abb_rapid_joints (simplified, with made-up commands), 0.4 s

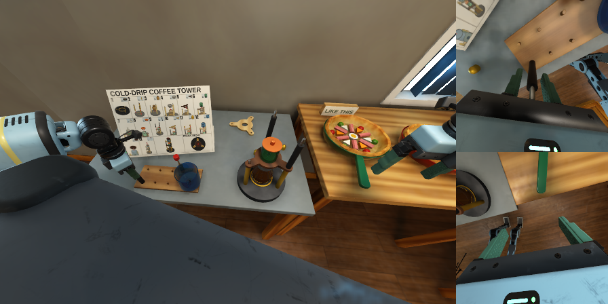R joints 124 56 -95 104 -82 94 -145, 483 -300 1042, 0 0 -100, 24 -97 0, 104. L joints 119 94 -121 122 77 -71 1, 319 467 854, 0 0 -100, -49 -87 0, 38. Torso joints 447. Base. Head 20 52. Camera 161 26 1355, 58 21 -78, 34 -94 0
T_ROB_R: MoveAbsJ [124.2,55.7,-94.9,104.2,-81.8,93.5,-145.3], v10, fine, tool0;
T_ROB_R: g_MoveTo 104.1;
T_ROB_L: MoveAbsJ [119.5,93.9,-120.7,121.7,76.8,-71.0,0.7], v10, fine, tool0;
T_ROB_L: g_MoveTo 38.0;
Set_torso [447.5];
Set_base [0.0,0.0,0.0];
Set_head [20.2,51.6];

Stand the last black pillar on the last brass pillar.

T_ROB_L: MoveAbsJ [119.5,94.0,-120.6,121.8,76.8,-71.1,0.7], v10, fine, tool0;
T_ROB_L: g_MoveTo 15.0;
Set_base [-0.1,0.0,0.0];
